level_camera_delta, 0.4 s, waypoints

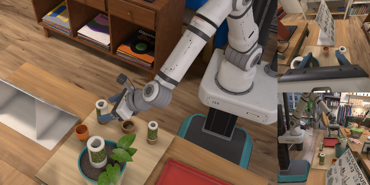R -100 861 688, -72 64 26, 35 2 93, 79. Camera 1135, 1 75 66, 100 -1 0

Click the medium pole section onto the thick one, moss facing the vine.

R491612605506556506500
